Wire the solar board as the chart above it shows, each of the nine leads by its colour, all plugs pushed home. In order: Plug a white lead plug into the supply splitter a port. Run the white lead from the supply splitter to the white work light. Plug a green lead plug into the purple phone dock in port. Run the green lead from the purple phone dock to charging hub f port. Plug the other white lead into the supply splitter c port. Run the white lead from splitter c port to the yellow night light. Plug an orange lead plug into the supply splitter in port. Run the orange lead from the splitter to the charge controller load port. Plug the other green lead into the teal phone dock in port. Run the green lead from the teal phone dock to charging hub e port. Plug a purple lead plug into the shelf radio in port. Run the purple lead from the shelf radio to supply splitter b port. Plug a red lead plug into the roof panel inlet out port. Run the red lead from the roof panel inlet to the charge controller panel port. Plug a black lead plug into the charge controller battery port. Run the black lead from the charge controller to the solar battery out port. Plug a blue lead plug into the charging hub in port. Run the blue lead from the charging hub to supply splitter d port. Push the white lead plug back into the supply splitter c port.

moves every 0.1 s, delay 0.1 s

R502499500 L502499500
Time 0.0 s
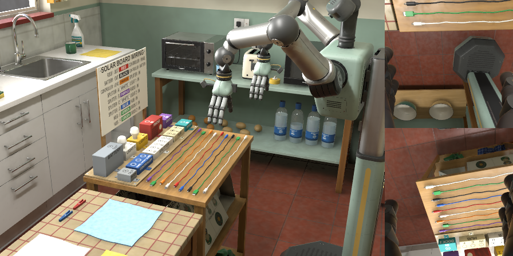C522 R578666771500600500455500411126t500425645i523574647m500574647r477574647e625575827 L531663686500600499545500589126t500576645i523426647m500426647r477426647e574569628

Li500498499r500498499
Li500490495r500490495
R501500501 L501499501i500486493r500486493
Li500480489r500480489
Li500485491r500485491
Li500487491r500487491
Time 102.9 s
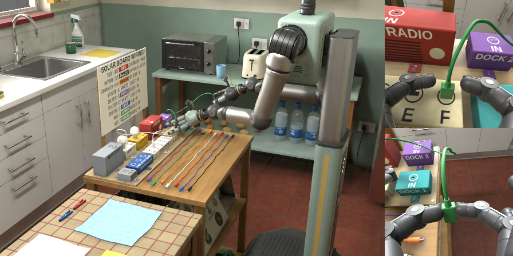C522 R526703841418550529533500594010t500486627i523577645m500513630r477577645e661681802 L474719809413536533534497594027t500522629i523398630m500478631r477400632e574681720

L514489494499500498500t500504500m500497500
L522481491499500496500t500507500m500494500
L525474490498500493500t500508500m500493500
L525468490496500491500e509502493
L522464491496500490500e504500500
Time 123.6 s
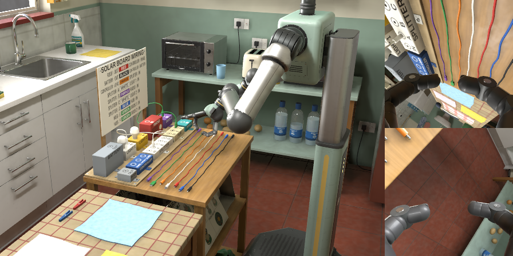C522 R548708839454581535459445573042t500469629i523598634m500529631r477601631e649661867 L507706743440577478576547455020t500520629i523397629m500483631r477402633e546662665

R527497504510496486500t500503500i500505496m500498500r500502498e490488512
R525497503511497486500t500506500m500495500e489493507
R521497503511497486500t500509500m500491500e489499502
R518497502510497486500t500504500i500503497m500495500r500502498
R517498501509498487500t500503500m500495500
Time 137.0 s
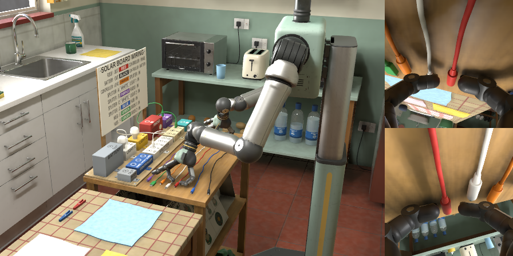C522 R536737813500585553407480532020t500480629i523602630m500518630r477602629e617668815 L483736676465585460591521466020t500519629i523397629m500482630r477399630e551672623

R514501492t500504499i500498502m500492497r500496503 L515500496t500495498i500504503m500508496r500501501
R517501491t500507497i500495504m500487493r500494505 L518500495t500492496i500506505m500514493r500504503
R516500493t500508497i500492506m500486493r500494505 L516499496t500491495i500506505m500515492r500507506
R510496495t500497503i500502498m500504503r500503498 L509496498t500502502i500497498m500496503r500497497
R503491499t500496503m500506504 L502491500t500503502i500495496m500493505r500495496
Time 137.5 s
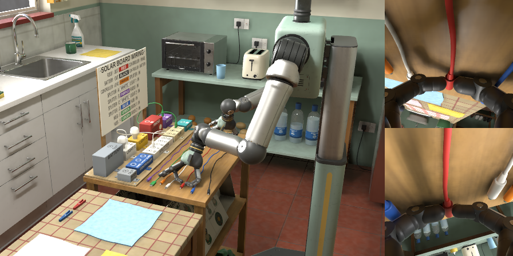C522 R542738810499585553407479532007t500486627i523597634m500511627r477598633e621666817 L491737674465585460591522466007t500514627i523402633m500490626r477402633e553672619

R499484501t500495502m500507504 L498485500t500504502m500492505
R496481501t500497501m500503502 L496481501t500503501m500496502
R485485500t500497500m500503500 L487486501t500503500m500497500
R472492500500501500500 L476493501499499500500
R466495501 L470498502t500502500
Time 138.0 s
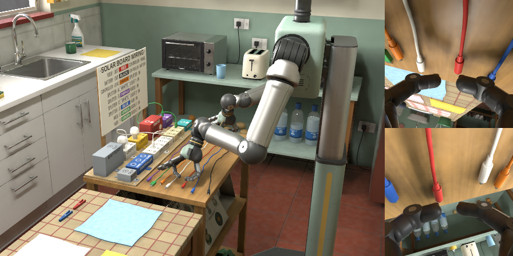C522 R539731810499585553408479532017t500482629i523602630m500516631r477603629e619666817 L488730674465585460591522466017t500518629i523398629m500483631r477398629e553672620

R467496501500501500500 L472499503
R480497500 L483498501
R496498499
hold
hold
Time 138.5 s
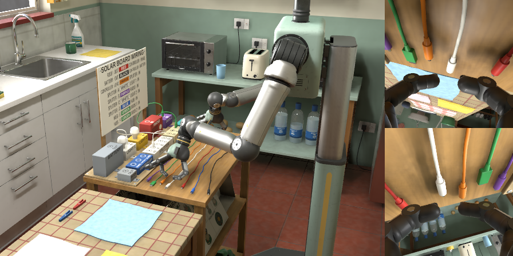C522 R526729810501585553408480534020t500481629i523602629m500518631r477603629e609670812 L477729675466585459592521466020t500519629i523398629m500482631r477397629e549672626

hold
hold
R498508501 L494507495497503501500
R498517502 L490514490494505502500
R499518500 L493516491496503502500
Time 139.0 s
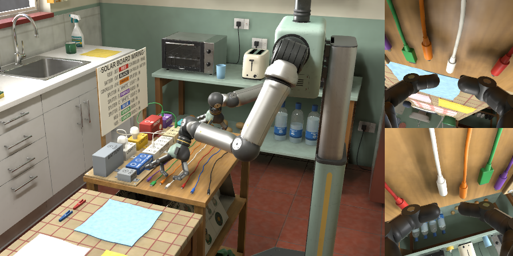C522 R526729810500585553408479534020t500481629i523602629m500518631r477603629e609670812 L477729675465584459591521466020t500519629i523398629m500482631r477397629e548672625

R500515499 L499514497499501501500
R501511500 L501511500
R502508500 L501508500
hold
R500505500
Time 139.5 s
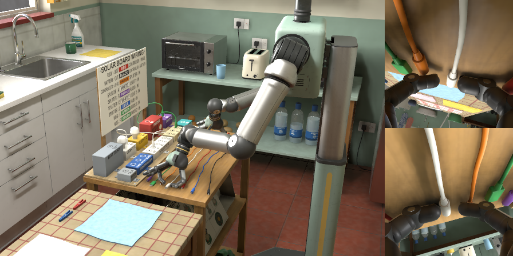C522 R526737811500585553408479534018t500482628i523602629m500518631r477603629e609671810 L474737672462581456590521461019t500519627i523398629m500482631r477397629e545670625

Rt500497502 Lt500502502
Lt500502503
R500504499t500496503 L501504501t500503503
R500504498
R500503497t500499503m500498500 L501504502t500500503m500502500
Rt500503502m500495500 Lt500496502m500505500
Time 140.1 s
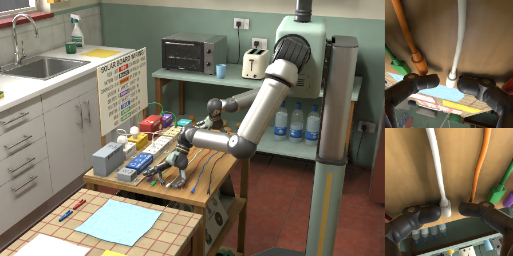C522 R526738811501585553408480534018t500482627i523602629m500518631r477603629e608671809 L474737672462581456590520461019t500518627i523398629m500482631r477397629e545670625

R500503497t500504502m500495500
Rm500495500 Lm500505500
Rt500503502m500495500 Lt500497501m500505500
Rt500503501m500495500 L500504501m500505500
Rm500495500 Lt500497501m500505500
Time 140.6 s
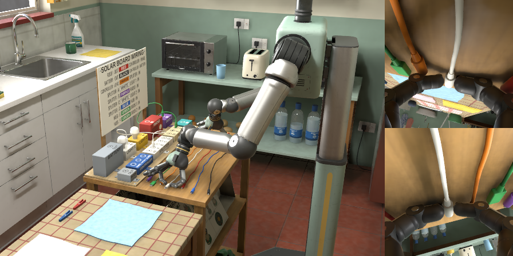C522 R526738810501585553408480533009t500486628i523602629m500512631r477603629e608671809 L474737673462581456590520461010t500515628i523398629m500488631r477397629e545670625

Rt500499500m500498498 Lt500502501m500501499
Rt500500499i500496504m500495496r500497502 Lt500501500i500501501m500503497r500501501
Ri500494505r500494505 Lt500499500i500504504m500505497r500505504
Rt500502500i500494505m500495498r500494505 Li500507505r500507506
Ri500494505r500494505 Li500507506
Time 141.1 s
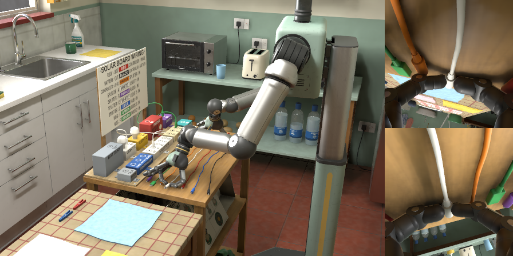C522 R526738810501585553408480534006t500486627i523600632m500510630r477600632e608671810 L474737673462581456590520461007t500515627i523398630m500490630r477399630e545670625

Ri500494505r500494505 Li500506505r500506505
R500501500i500494504m500496498r500494504 L501502500i500506505
R500500500i500498502 L501500500i500507505
R500498500 L501499500
R501497500i500498501m500495498r500497502 L501498499
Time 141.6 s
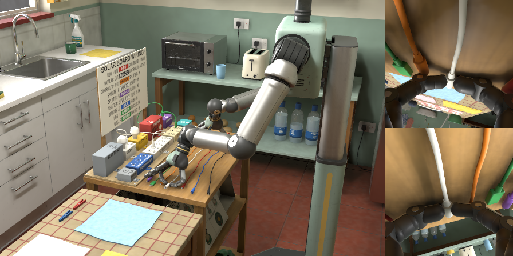C522 R526738810501585553408480534006t500486628i523591638m500510630r477591639e608671810 L474737673461581457589521461006t500515628i523402633m500491630r477407637e545670625

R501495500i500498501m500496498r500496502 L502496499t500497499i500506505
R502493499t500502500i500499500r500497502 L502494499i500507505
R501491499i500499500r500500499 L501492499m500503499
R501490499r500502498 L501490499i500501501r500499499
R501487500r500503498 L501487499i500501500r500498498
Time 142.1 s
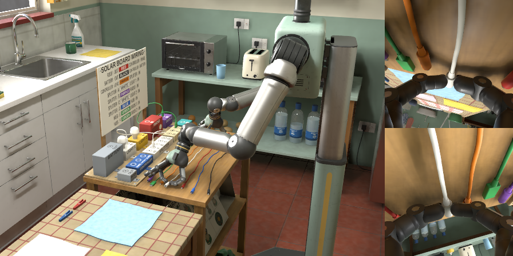C522 R526735810500585553408479533006t500486629i523590639m500509631r477587640e609671811 L474734673461581456589521461006t500514629i523409639m500491630r477407637e545670624

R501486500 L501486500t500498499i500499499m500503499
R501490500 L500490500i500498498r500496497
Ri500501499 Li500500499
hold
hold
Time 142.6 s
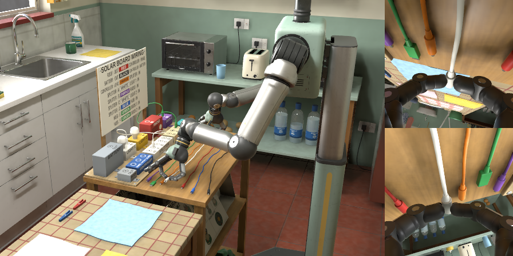C522 R526730810500585553408479534004t500486629i523589639m500508630r477590638e609670812 L474729673462581456590521461006t500514629i523408638m500491631r477408638e546670624

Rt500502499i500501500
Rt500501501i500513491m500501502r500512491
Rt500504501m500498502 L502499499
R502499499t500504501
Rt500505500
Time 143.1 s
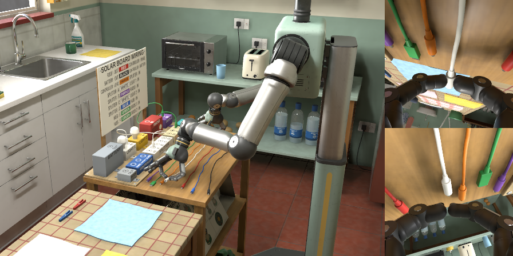C522 R526730810500585553408479534000t500489629i523599632m500507630r477598633e609670812 L474729673462581456589521461006t500514629i523410638m500491631r477406637e546670624

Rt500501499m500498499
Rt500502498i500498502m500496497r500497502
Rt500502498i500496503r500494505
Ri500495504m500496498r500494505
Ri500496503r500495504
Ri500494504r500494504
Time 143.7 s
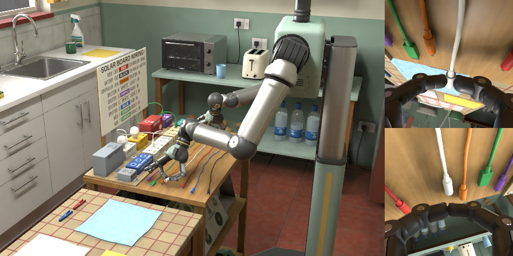C522 R526730810500585553408479534000t500491629i523598633m500505630r477597633e609670812 L474729673462581456590521461006t500514629i523410638m500491631r477406637e546670623

Rr500496503
Rt500498499i500499500m500502499r500501499
Rt500492500i500506495m500509500r500507495
Rt500489500i500509493m500513500r500510492
hold
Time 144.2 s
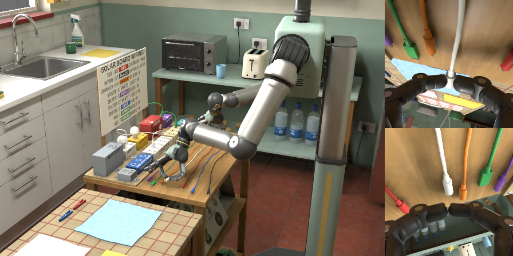C522 R526730810500585553408479534004t500488629i523597633m500509630r477597634e609670812 L474729673462581456590521461006t500514629i523410638m500491631r477406637e546670623

Ri500503498
Rt500498500i500502499
hold
R501497500
R501492500
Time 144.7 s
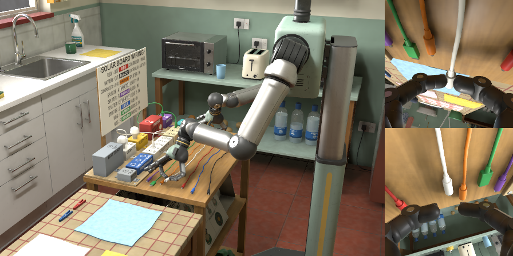C522 R526730810500585553408479534020t500480629i523603629m500518630r477603629e609670812 L474729673462581456590521461006t500514629i523410638m500491631r477406637e546670623

R501491500
R501499500
R501505500
R501504500
R501501500
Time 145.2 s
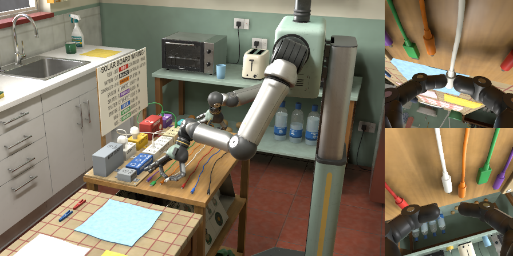C522 R526729810500585553408479534020t500480629i523603629m500518630r477603629e609670812 L474729673462581456590521461006t500514629i523410638m500491631r477406637e546670623

hold
hold
R497507500500498500500
R493515500500497500500
R494516499500497501500
R498514499
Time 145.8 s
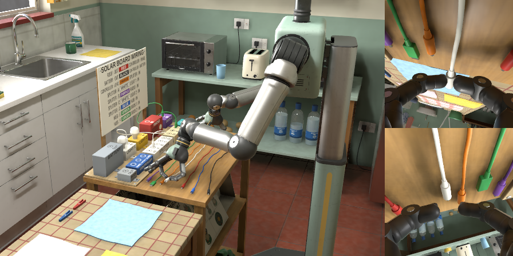C522 R524733810499585553407480531020t500481629i523603629m500518630r477603629e608670811 L474729673462581456590521461006t500514629i523410638m500491631r477406637e546670623

R501512500
R502508500
R501504500500500500500
hold
Rt500498502
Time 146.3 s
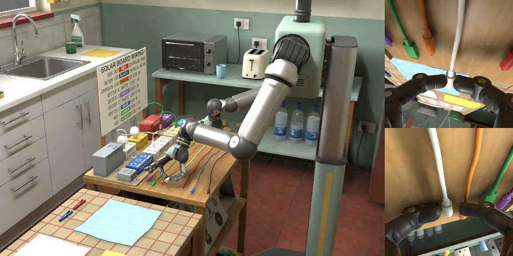C522 R524737810498585553407479530019t500482627i523603629m500518630r477603629e608671810 L475729673462581456589521461006t500514629i523410638m500491631r477406637e546670623

Rt500498503
Rt500497503
hold
Rt500500502m500498500
Rt500504502m500495500
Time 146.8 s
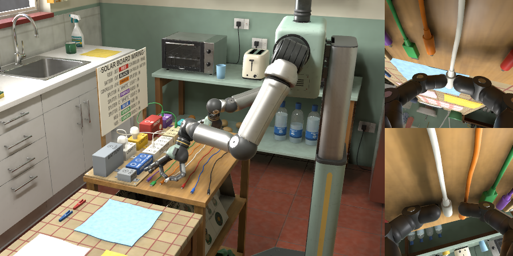C522 R524737810499585553407480530019t500482627i523603629m500518630r477603629e608671810 L474729673462581456590521461006t500514629i523410638m500491631r477406637e546670624

hold
Rm500495500
Rt500503501m500495500
Rt500503501m500495500
Rm500495500
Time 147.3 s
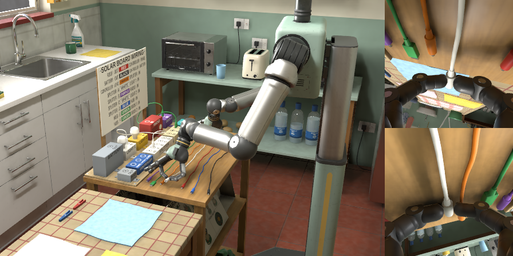C522 R524738810499585553407480530009t500485628i523603629m500512631r477603629e608671810 L474729673462581456590521461006t500514629i523410638m500491631r477406637e546670624

Rt500498501m500499500
Rt500501500i500499501m500496498r500498502
Ri500495504m500495497r500494505
R501503500t500502500i500493506
Rr500494505
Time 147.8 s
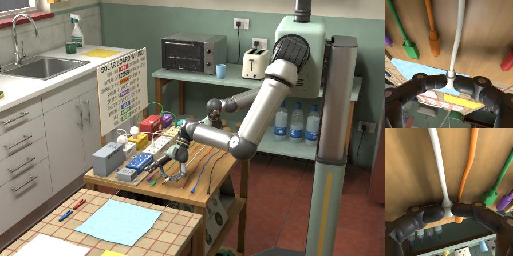C522 R524738810499585553407480530006t500486628i523602630m500510631r477601630e608671810 L474729673462581456590521461006t500514629i523410638m500491631r477406637e546670624

Ri500494505r500494505
R500501500i500494504r500493505
R500500500
R501499500i500498501r500495503
R501497500i500496502r500495503
